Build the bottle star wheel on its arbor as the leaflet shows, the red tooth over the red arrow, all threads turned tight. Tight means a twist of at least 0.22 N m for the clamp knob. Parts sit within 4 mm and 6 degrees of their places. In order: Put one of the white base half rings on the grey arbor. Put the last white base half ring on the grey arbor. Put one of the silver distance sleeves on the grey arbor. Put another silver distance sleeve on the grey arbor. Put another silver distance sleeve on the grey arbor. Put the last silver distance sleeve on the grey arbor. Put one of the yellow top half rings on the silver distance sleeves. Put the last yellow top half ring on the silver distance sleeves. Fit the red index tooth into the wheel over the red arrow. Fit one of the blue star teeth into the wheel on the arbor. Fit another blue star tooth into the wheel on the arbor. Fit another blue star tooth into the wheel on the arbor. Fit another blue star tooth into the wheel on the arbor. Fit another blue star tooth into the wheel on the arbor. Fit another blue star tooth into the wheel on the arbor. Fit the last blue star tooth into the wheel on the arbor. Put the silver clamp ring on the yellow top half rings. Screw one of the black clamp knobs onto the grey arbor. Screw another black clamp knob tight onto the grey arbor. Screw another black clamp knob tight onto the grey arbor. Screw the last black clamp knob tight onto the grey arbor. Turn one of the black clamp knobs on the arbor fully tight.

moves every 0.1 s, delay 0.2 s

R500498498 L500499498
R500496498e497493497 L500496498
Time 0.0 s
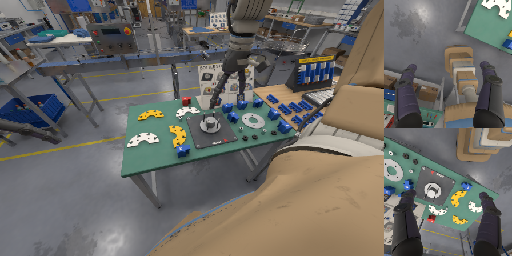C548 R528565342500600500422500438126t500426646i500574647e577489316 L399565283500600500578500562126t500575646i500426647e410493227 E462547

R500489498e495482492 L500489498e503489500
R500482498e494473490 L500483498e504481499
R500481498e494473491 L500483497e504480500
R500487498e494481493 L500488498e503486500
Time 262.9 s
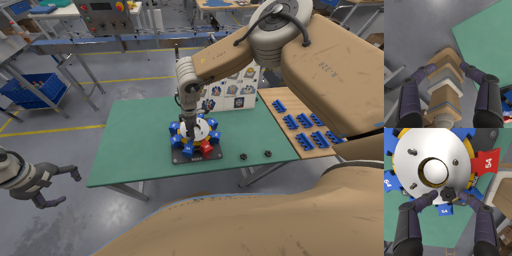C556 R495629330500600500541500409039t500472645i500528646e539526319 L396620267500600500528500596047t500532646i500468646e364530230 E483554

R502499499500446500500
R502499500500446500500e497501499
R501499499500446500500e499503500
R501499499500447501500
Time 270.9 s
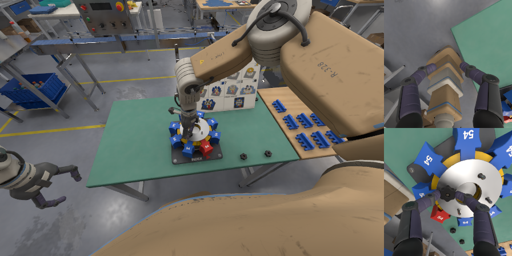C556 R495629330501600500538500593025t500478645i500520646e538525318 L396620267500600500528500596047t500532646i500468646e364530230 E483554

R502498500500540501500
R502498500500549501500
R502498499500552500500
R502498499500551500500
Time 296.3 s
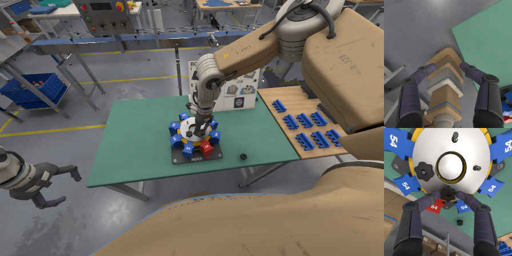C556 R510629332500600500561500579029t500477646i500523646e552525323 L396620267500600500528500596047t500532646i500468646e364529231 E483554

R502498500500503500500t500534482i500454472
R502498500500521500500t500533483i500455473
R502498500500542500500
R502498500500552500500
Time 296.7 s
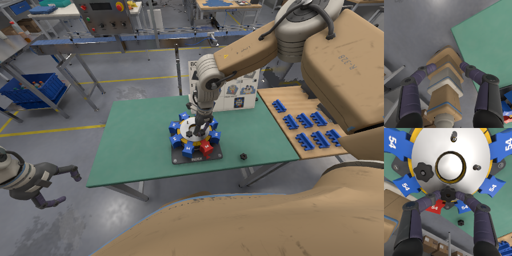C556 R510629332500600500565500576026t500479645i500521645e552525323 L396620266500600500528500596047t500532646i500468646e364529231 E483554

R502498500500553500500
R502498499501553500500
R502498499501552500500
R502498499500553500500
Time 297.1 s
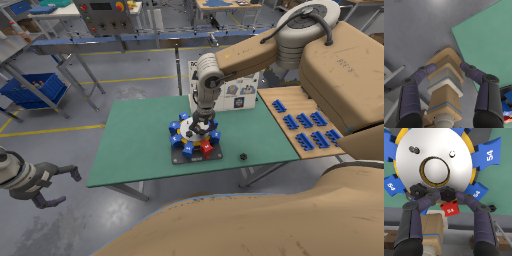C556 R510629332500600500600500510026t500479645i500521645e555529324 L396620267500600500528500596047t500532646i500468646e364529231 E483554

R502498499500553500500
R502498499500552500500
R502498499500554500500e501506501
R502498499500553500500e499499501
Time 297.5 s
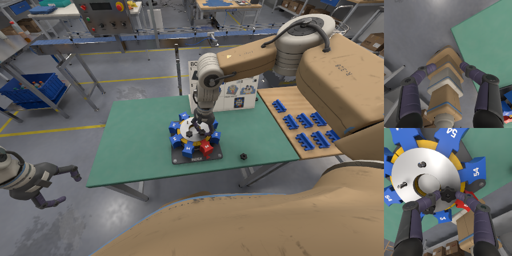C556 R510629332500600500577500436026t500479645i500521645e557534324 L396620266500600500528500596047t500532646i500468646e364529230 E483554

R501498499500553500500
R501498499500554500500e498500500
R502498499500553500500
R501498499500553500500e498499500
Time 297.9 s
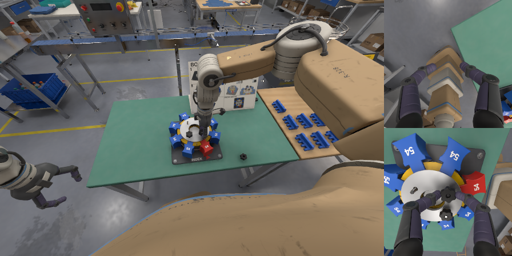C556 R510630332500600500509500400025t500479645i500521645e558537325 L396620266500600500528500596047t500532646i500468646e364529231 E483554

R501498499500552500500e498497500 Le500500502
R501498499500553500500e498496501
R501498499500553500500
R501498499500553500500e500503501
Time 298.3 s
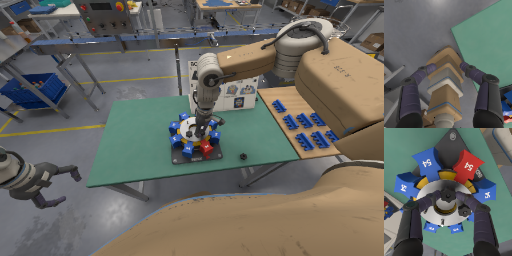C556 R510629332500600500435500424025t500479645i500522645e557536325 L396620267500600500528500596047t500532646i500468646e364530230 E483554

R501498499500553501500e499498500 Le500502501
R501498499500553500500
R501498500500553500500e499500500 Le500500502
R501498499500554500500
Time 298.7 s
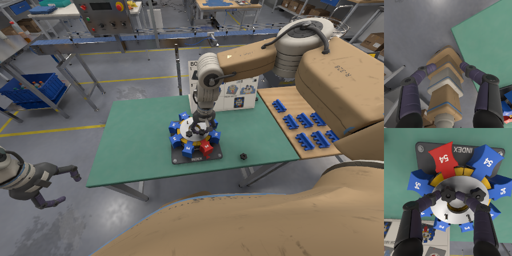C556 R510629332500600500400500492025t500479645i500522646e557536325 L396620266500600500528500596047t500532646i500468646e363530230 E483554

R501498499500553500500e498497500
R502498500500553500500
R502498500501550500500t500525489i500464482
R502498500501531500500t500509497i500486496e500503500
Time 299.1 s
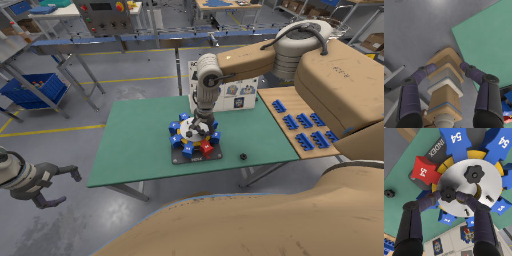C556 R510629332500600500425500566025t500479645i500521646e557536325 L396620267500600500528500596047t500532646i500468646e363530230 E483554

R502498500500510500500t500499500i500501500
R502498500500496500500t500497500i500503500
R502498499500486500500t500497500i500504500
R502499499500470500500
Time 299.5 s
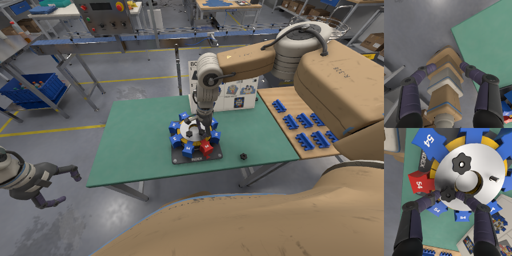C556 R510629332500600500453500588029t500477646i500523646e558537325 L396620267500600500528500596047t500532646i500468646e364530230 E483554

R501499499500456500500
R501499499500449500500t500499500e495490499
R501499499500448500500t500498500i500501500
R501498499500448500500t500498500
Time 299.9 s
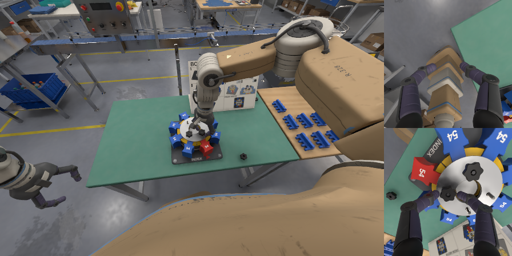C556 R510629332500600500416500555035t500475646i500526646e557535325 L396620267500600500528500596047t500532646i500468646e363530230 E483554

R501499499499448500500t500498500i500502500
R501499499500447501500e495489498
R502499499500447500500
R502498499500447500500
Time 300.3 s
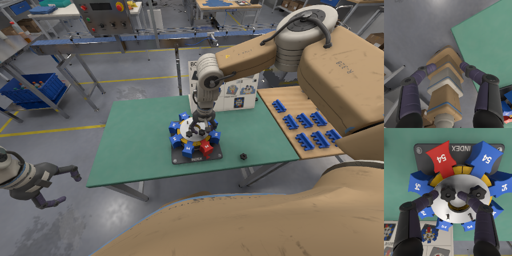C556 R510629332500600500402500480038t500472646i500527646e555531324 L396620266500600500528500596047t500532646i500468646e363530230 E483554

R501498499500449500500
R501499499500448500500
R501499499500448500500e496498499
R501498499500447500500e499501500
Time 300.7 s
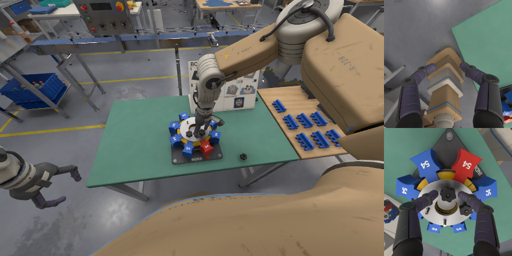C556 R510629332500600500445500416039t500472646i500528646e554527323 L396620267500600500528500596047t500532646i500468646e363530230 E483554

R502499499500446500500
R502499499500448500500e499501500
R501499499500448500500
R501499499500448500500e499501500
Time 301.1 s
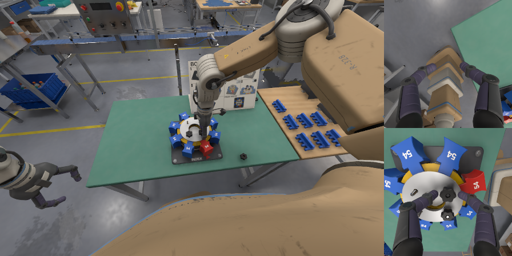C556 R510629332500600500522500402040t500472646i500528646e553525323 L396620267500600500528500596047t500532646i500468646e363530230 E483554

R501498499500448501500e502503501
R502499500500447501500e502503501
R502499499500447500500
R501499499500448500500e498501500
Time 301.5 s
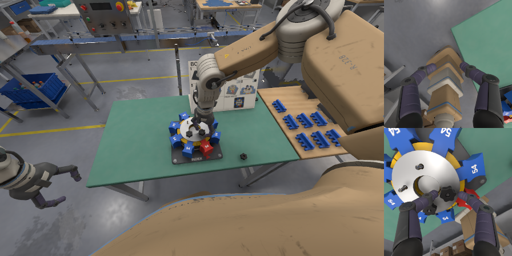C556 R510629332500600500584500446040t500472646i500528646e553526323 L396620267500600500528500596047t500532646i500468646e364530230 E483554

R501498499500447500500
R502499499500448500500e499501500
R501499499500448500500e501504501
R501499500500447501500
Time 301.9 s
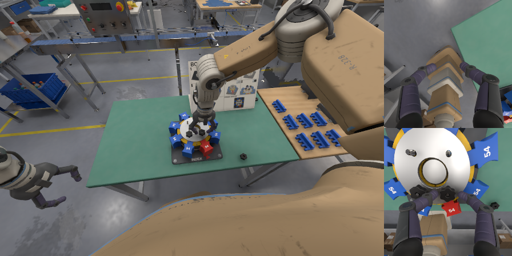C556 R510629332501600500598499521040t500472646i500528646e552525323 L396620266500600500528500596047t500532646i500468646e363530230 E483554

R501499500500450501500t500505500i500495500
R501499499500467500500t500511500i500489500
R501498499500484500500t500508500i500492500
Rt500507498i500488497
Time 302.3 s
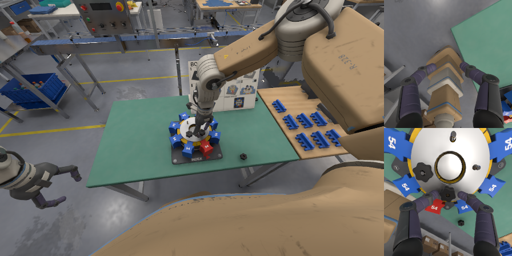C556 R510629332500600500558500581035t500474646i500526646e552525322 L396620267500600500528500596047t500532646i500468646e363530230 E483554

R502499499500499500500t500519492i500472487
Rt500530484i500457474
Rt500532483i500457473
R502498499501504500500t500533482i500455472
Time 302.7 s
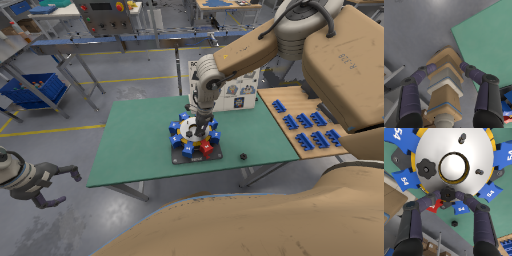C556 R510629332500600500551500586025t500479646i500521646e551524322 L396620267500600500528500596047t500532646i500468646e363530230 E483554

R502498499501522500500
R502498500500542500500
R502498500500552500500
R502498500500555500500
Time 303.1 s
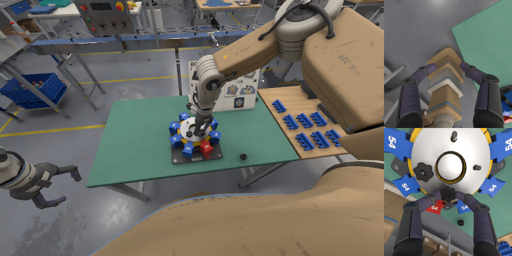C556 R510629332500600500575500566024t500480645i500520646e553526323 L396620266500600500528500596047t500532646i500468646e364530230 E483554

R502498500500555500500
R502498499500553500500
R502498499501553500500
R502498499501555500500
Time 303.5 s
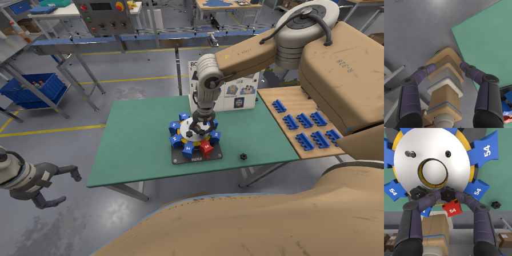C556 R510629332500600499600500500024t500480645i500520646e555530324 L396620267500600500528500596047t500532646i500468646e364530230 E483554

R502498499500554500500
R502498499500555500500
R502498499500554500500e501506501
R502498499500555500500e499501500
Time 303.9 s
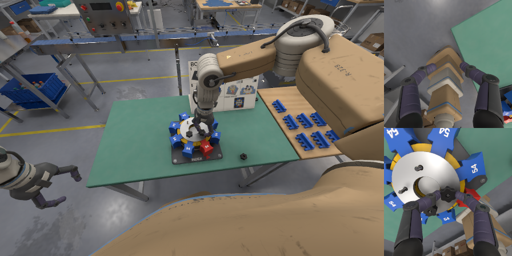C556 R510629332500600500570500428024t500480645i500520646e557534324 L396620266500600500528500596047t500532646i500468646e364530230 E483554

R502498499500555500500e499500500
R502498499500555500500e498499499
R502498499500554500500
R502498499500553500500e498499499
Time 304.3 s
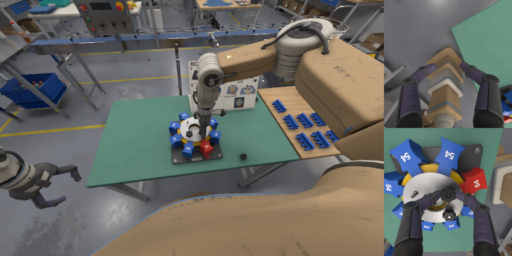C556 R510629332500600500495500400024t500480645i500521645e558535325 L396619266500600500528500596047t500532646i500468646e364530230 E483554

R501498499500554500500
R501498499500554500500e498499500
R501498499500554500500e498500500
R501498499500555500500e498499500
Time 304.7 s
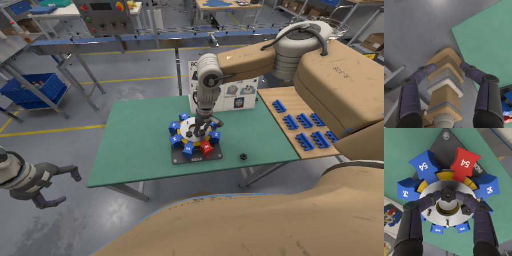C556 R510629332500600500425500434024t500480645i500521646e558537325 L396620266500600500528500596047t500532646i500468646e364530230 E483554

R501498499500555500500e498499499
R501498499500553500500e498498500
R501498499500554500500e498499499
R501498499501555500500
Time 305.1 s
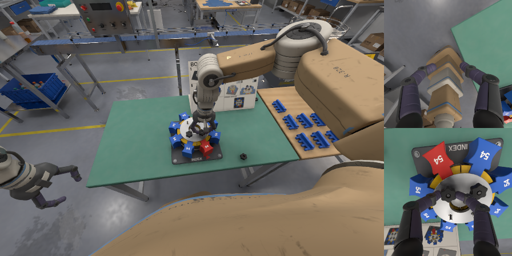C556 R510629332500600500400500508024t500480645i500521646e557536325 L396620266500600500528500596047t500532646i500468646e363530230 E483554

R501498500501554500500e499501500 Le501499502
R501498500500551500500t500525489i500463481
R501498500500531500500t500509497i500486496
Rt500499500i500501500
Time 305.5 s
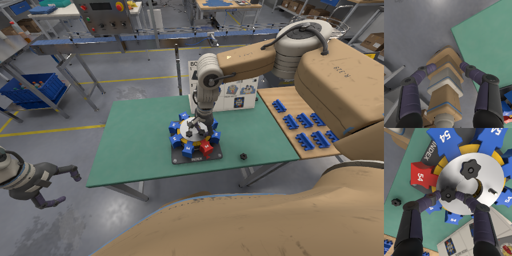C556 R510629332500600500437500578024t500480645i500521646e557536325 L396619267500600500528500596047t500532646i500468646e363530230 E483554

R502498499500496500500t500497500i500503500
R502499499500487500500t500496500i500505500
R502499499500470500500e497491500
R501499499500455500500
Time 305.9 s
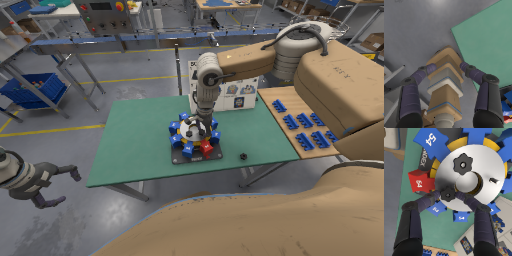C556 R510629332500600500448500585030t500476645i500523646e558537325 L396619267500600500528500596047t500532646i500468646e364530230 E483554

R501498499500448500500t500499500i500502500
R501499499500446500500t500498500
R501499499499446500500i500502500
R502499499499446500500e494488498
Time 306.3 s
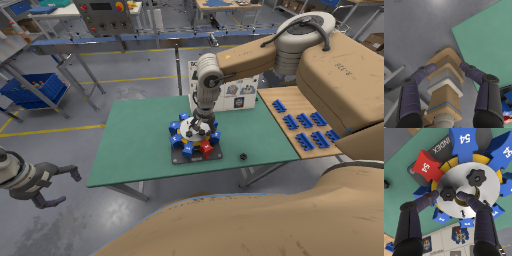C556 R510629332500600501407500536036t500474646i500526646e556533324 L396620267500600500528500596047t500532646i500468646e364530230 E483554

R502498499500447501500
R501498499500446501500
R501499499500446500500
R501499499500447500500
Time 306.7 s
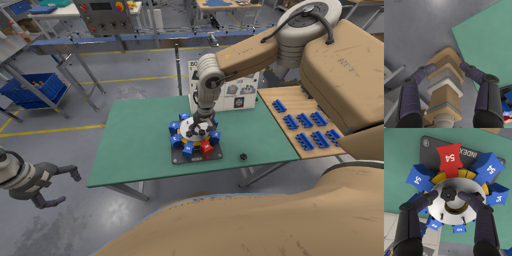C556 R510629332500600500410500456039t500472646i500528646e555529324 L396620266500600500528500596047t500532646i500468646e364530230 E483554

R502499499500447500500
R502498499500447500500e499500500
R501499499500447500500
R501499499500446501500e498502500
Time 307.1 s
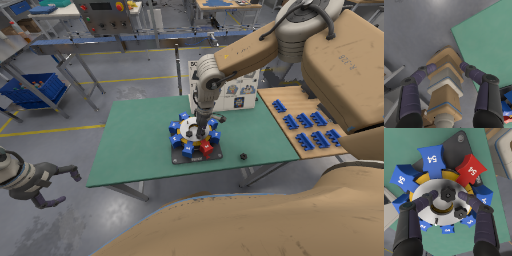C556 R510629332500600500469500405039t500472646i500528646e553525323 L396620267500600500528500596047t500532646i500468646e364530230 E483554

R501499500501446501500
R502499499501447500500e501504501
R501498499500447500500
R502499499500447500500e499502500
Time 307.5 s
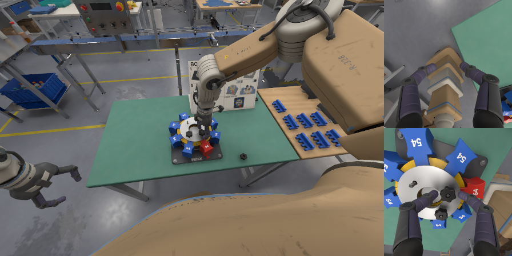C556 R510629332500600500547500412039t500472646i500528646e553525323 L396620267500600500528500596047t500532646i500468646e364530230 E483554

R501499499500446500500
R501499499500446500500e498502500
R501498499500446500500
R502499499500446500500e499501500
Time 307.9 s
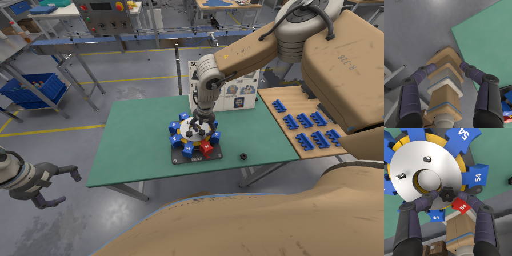C556 R510629332501600500596499471039t500472646i500528646e552525323 L396620266500600500528500596047t500532646i500468646e363530230 E483554

R502499499500447501500
R502499500500446501500e502503501
R501499500500446500500e501504501
R501499499500450500500t500505500i500495500
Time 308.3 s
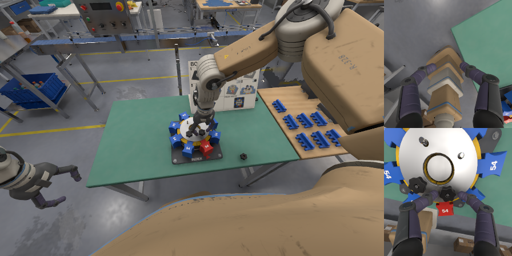C556 R510629332500600500581500558039t500472646i500528646e553525323 L396620267500600500528500596047t500532646i500468646e364530230 E483554

R501499498500466500500t500511500i500489500e499500500
R501498499500484500500t500503500i500498500
Rt500507498i500488497
Rt500519491i500471486
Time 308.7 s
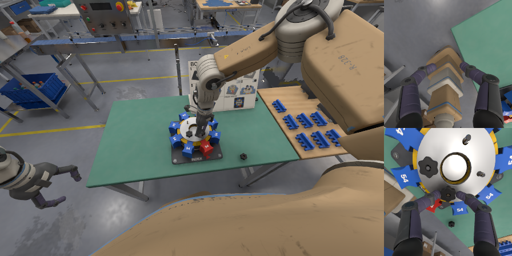C556 R510629332500600500543500590029t500478646i500523647e553526323 L396620267500600500528500596047t500532646i500468646e364530230 E483554

Rt500531484i500457474
Rt500532483i500457473
R502498499500504500500t500533483i500456473
R502498499500521500500
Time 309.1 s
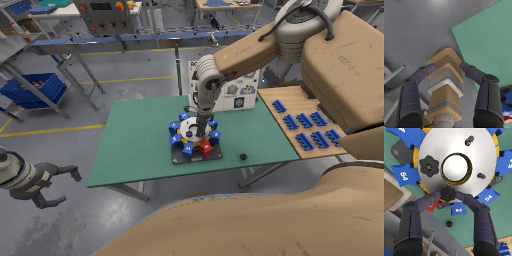C556 R510629332500600500541500591025t500479645i500520645e552526323 L396620266500600500528500596047t500532646i500468646e364530230 E483554

R502498500500540500500
R502498500501550500500
R502498499501552500500
R502498499500553500500
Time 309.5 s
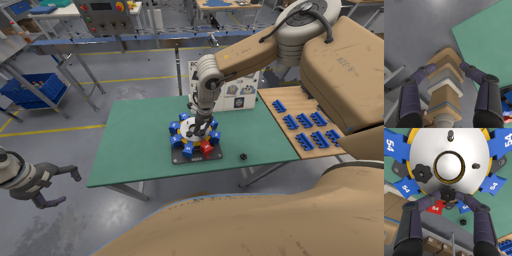C556 R510630332500600499573500568024t500479645i500520645e554528323 L396620267500600500528500596047t500532646i500468646e364530230 E483554

R502498499500552500500
R502498499500551500500
R502498499500551500500
R502498499500552500500
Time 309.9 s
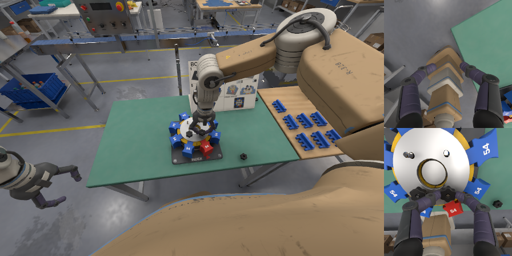C556 R510630332500600500600500497024t500479645i500520645e556532324 L396620266500600500528500596047t500532646i500468646e364530230 E483554

R502498499500551500500e500506500 Le501501502
R502498499500551500500e498501500 Le500501501
R502498499500551500500e497500500 Le501501501
R502498499500553500500
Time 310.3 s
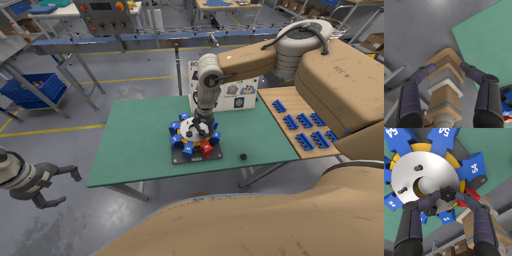C556 R510630332500600500570500429024t500479645i500520645e558536325 L396620266500600500528500596047t500532646i500468646e364530230 E483554

R502498499500552500500e497500500 Le501499502
R502498499500551500500
R501498499500551500500e497497500
R501498499500552500500
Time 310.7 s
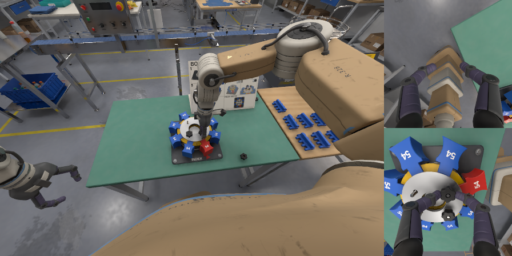C556 R510630332500600500500500400024t500479645i500521645e558537325 L396620267500600500528500596047t500532646i500468646e364530230 E483554

R501498499500551500500e497498499
R501498499500551500500
R501498499500551500500e498500500
R501498499500553500500e498500500
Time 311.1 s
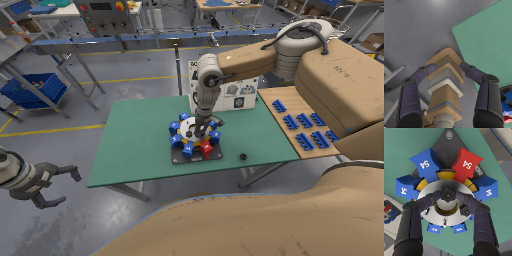C556 R510629332500600500431500428024t500480645i500521645e557536325 L396620266500600500528500596047t500532646i500468646e364530230 E483554

R501498499500552500500e498500500
R501498499500551501500e500499499
R501498499500551501500
R501498499500551500500e498500500
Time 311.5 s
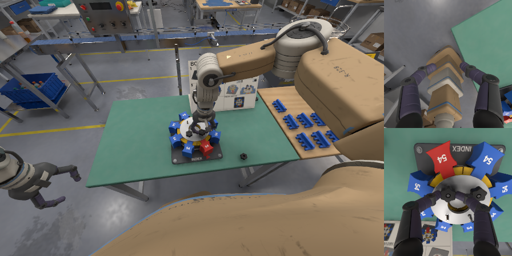C556 R510630332500600500400500507024t500480645i500521645e557536325 L396620266500600500528500596047t500532646i500468646e364530230 E483554

R501498500500552500500
R501498500500552500500e500505500
R501498500500547500500t500525489i500465482
R501498500500530500500t500509497i500487496
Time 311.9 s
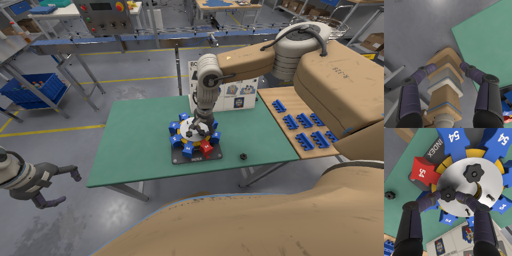C556 R510630332500600500426500568024t500479645i500521645e557537325 L396620267500600500528500596047t500532646i500468646e363530230 E483554

Rt500499500i500501500
R502499499500496500500t500497500i500503500
R502499499500486500500t500497500i500504500
R502499499500471500500
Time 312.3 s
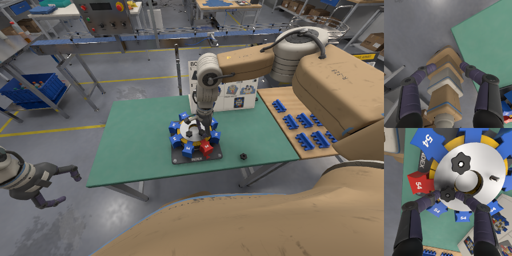C556 R510629332500600500452500588029t500476645i500522646e558539325 L396620267500600500528500596047t500532646i500468646e363530230 E483554

R501499499500456501500e497489500
R501499499500448501500t500499500i500502500
R502498499500448500500t500498501i500502501
R502499499500447500500
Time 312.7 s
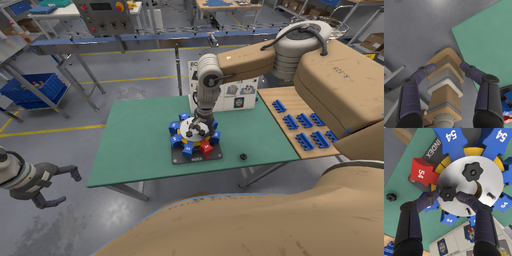C556 R510630332500600500417500556034t500474645i500525646e557537325 L396620267500600500528500596047t500532646i500468646e363530230 E483554

R501499499500447500500i500502501
R501498499500447500500t500499500
R501498499500447500500e494488498
R502499499500447500500t500499500
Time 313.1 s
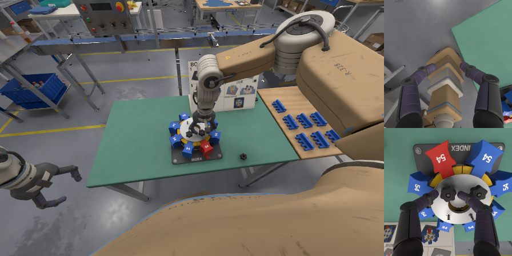C556 R510630332500600500402500481038t500473646i500527647e556533324 L396620267500600500528500596047t500532646i500468646e364530230 E483554

R502499499500447500500
R501499499500448501500
R501499499500448501500
R502499499500448500500
